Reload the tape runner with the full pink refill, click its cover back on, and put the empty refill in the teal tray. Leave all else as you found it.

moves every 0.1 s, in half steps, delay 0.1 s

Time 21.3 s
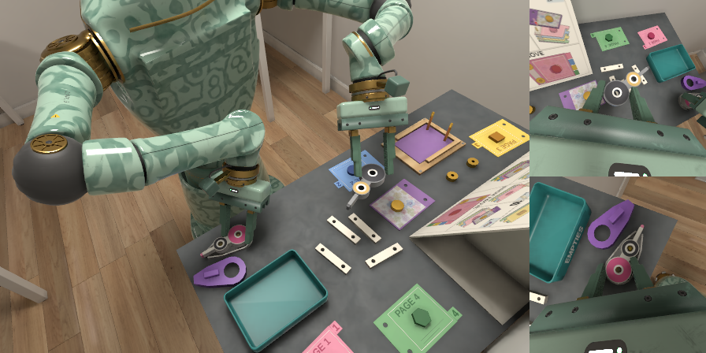C551 R465647326481586452407500537044e420573315 L531620339499573432400500501044e560595442

hold
hold
hold
R500498502500500500514
hold
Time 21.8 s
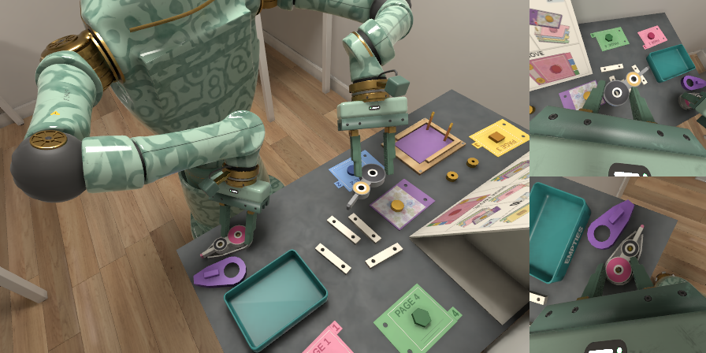C551 R465647326481586452407500537044e420572315 L531620339499573432400500501044e560595442

R500498500
hold
R500488500
R498470502
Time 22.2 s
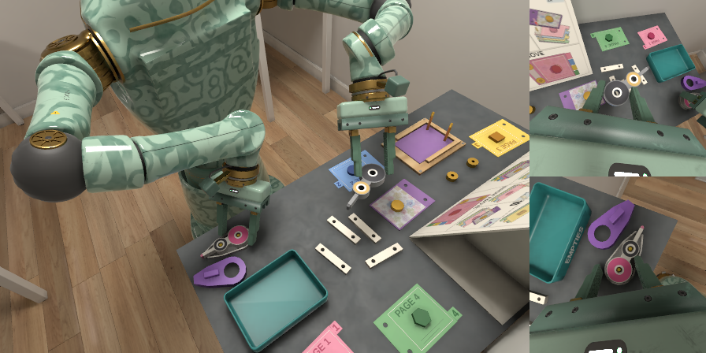C551 R465647326481586452407500537058e420571316 L531620339499573432400500501044e560595442

R499462492498488500500
R503466476496470501500
R505476464496454501468
R506490456494444501500
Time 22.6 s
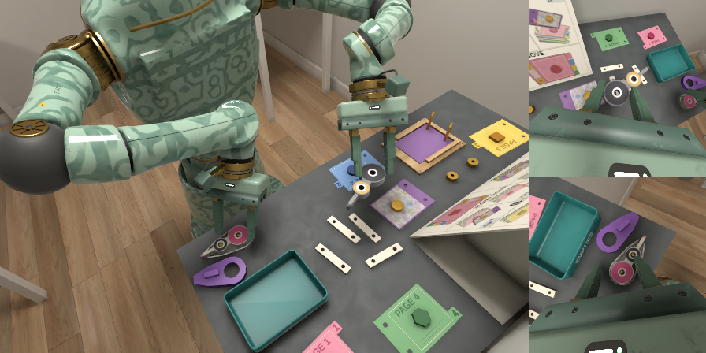C551 R466640324486585449404500527058e417566315 L531620339499573432400500501044e560595442

R505496454494440499500
R507498454494438499500
R504498458494438499500
R501498464492440497500
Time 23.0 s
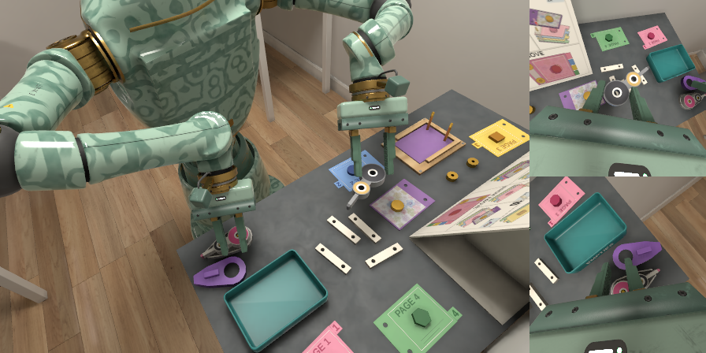C551 R467639315507583445401500487026e403564313 L531620339499573432400500501044e560595442

R498498471493438495500e407510501
R493498477495438495500e404512508
R488498482497438495500e397520513
R484498487497438493500e396534521
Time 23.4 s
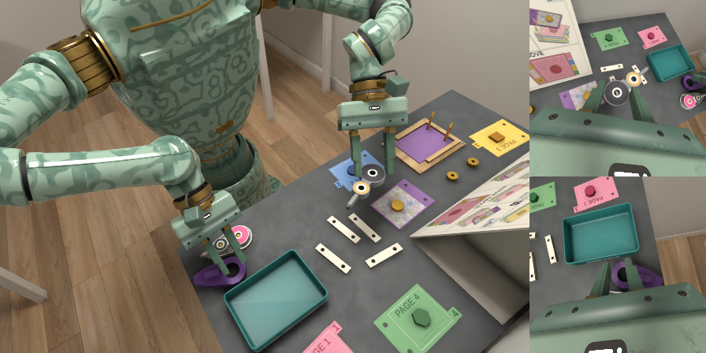C551 R467639307534580450418500443026e383566313 L531620339499573432400500501044e560595443

R481500495497438493500e399544528
R474496500497438493500e412530534
R469498506497440493500e422524535
R469498508499442492500e441518532
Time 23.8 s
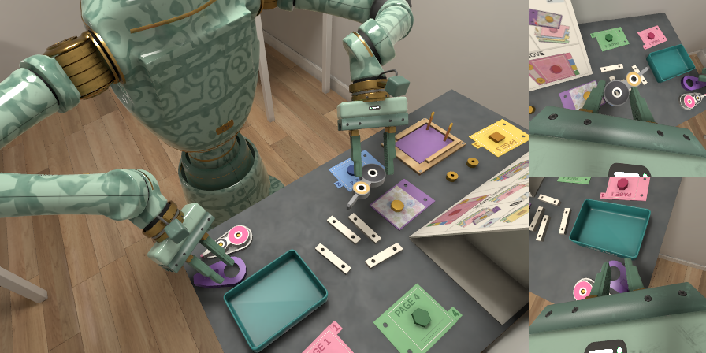C551 R462639305559576473458500409026e361573318 L531620339499573432400500501044e560596442

R471498508499444494500
R471496508499446494500
R470498510501450494500
R476496509501460494500
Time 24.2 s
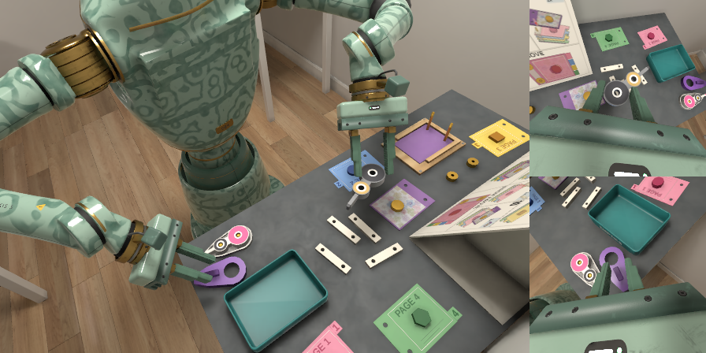C551 R456638306568574496494500400026e351576324 L531620339499573432400500501044e559595443

R485496508501470494500
R491498507
R497500504500496500500
hold
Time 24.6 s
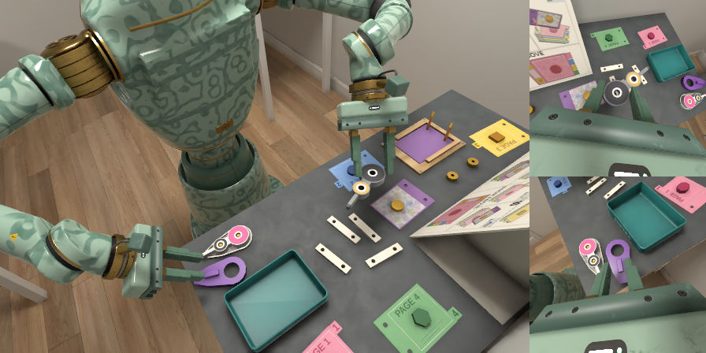C551 R451638307569571515520500402026e349577325 L531620339499573432400500501044e559595443

hold
hold
R508508503
R518518505500498500500
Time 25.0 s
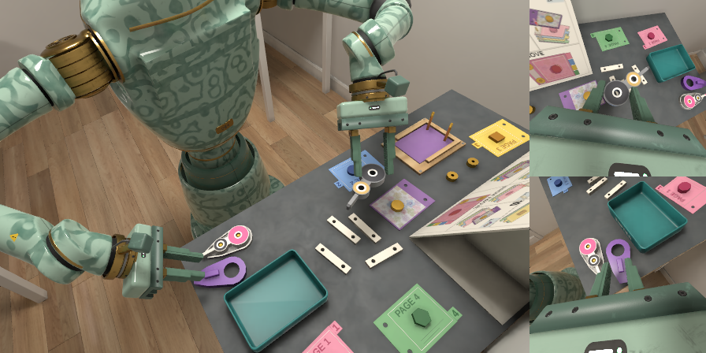C551 R452638307569571515521500402026e349577325 L531620339499573432400500501044e559595442

R523526505
R521528505
R516526504
R508520503
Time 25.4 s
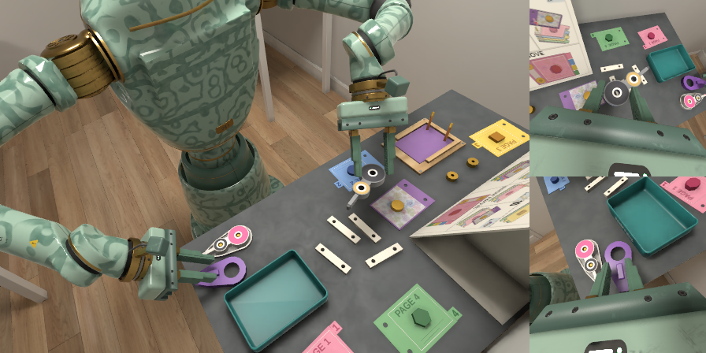C551 R456643308569571516522500402026e355578322 L531620339499573432400500501044e559595442

R502512502
R500504502498500500474
hold
R500502500
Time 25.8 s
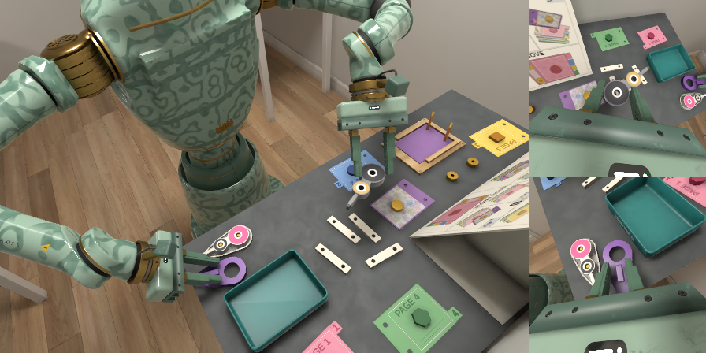C551 R457646308569571515521500402026e356579321 L531620339499573432400500501044e559595442

R500502500
hold
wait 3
R500488500 L483504489
R500472502500498500500 L465512477
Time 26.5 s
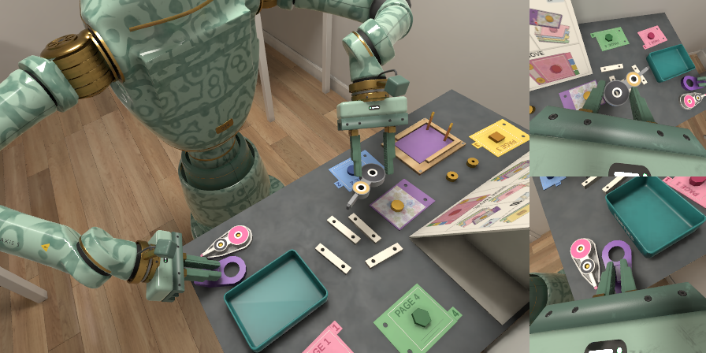C551 R457646308569571515522500402011e356579321 L531620339499573432400500501044e559595443

R501462508500494500500 L443518463
R503462521500490500500 L428524455500500502500
R506476539500482500500 L420526450
R510492558500474500500 L417526447498500502500
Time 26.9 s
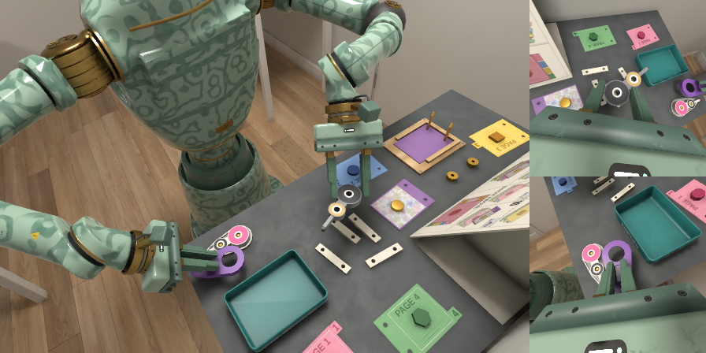C551 R458639312568571519527499404011e355577322 L517625330499573432400499501044e554598432

R511498562500470500500 L417526445498500502500
R508500556502472500500 L417526447e451492434
R505508537502482500500 L416524449498500502500e453474436
R502514516500492498500 L424522452e452474442
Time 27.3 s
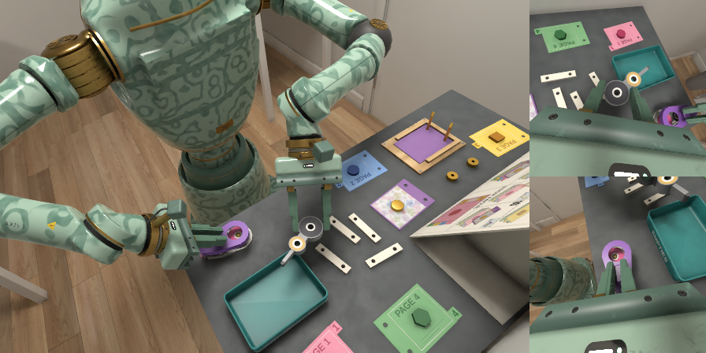C551 R460639324562571533546500411011e358577320 L499631318498573431400498501044e543599417

R501510506 L441518463500500502500e458480455
L461510476500500502500e470490471
R500498502 L481504489
hold
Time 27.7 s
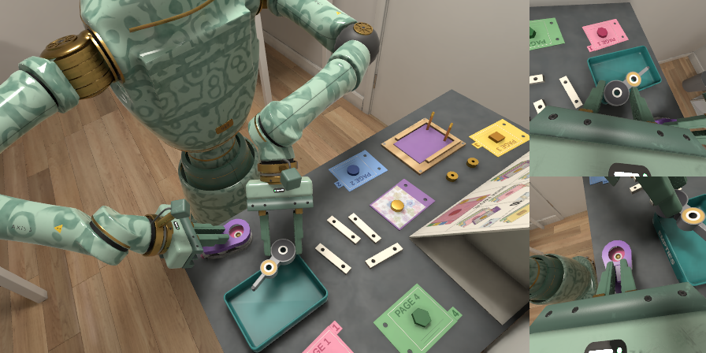C551 R460641325562571534548500412011e359578319 L487635310498572431400497501044e534595407

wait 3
L500498502
hold
L502498502
hold
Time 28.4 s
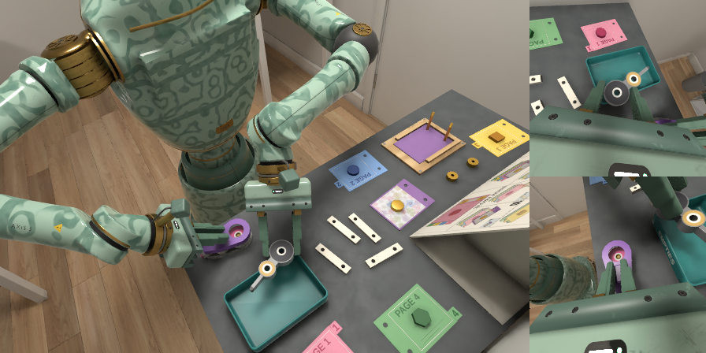C551 R460641325562571534548500412011e359578319 L487635310498572431400497501044e534595406

L500498502
hold
hold
R500502500499500504500
R502506498
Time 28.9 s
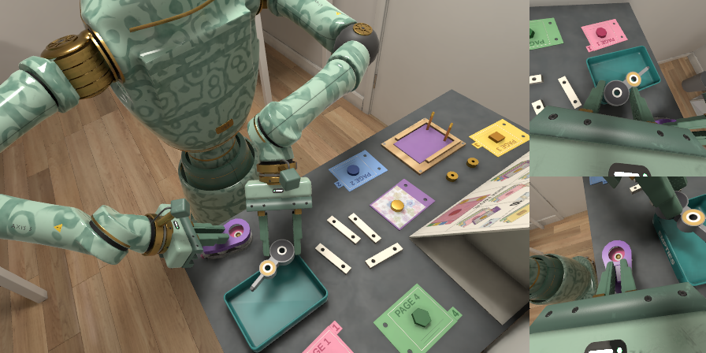C551 R460641325562571534548500412011e359578319 L487635311498572431400497501044e534595407

R502510500499500504500
R500512500
R500512500
R500512502
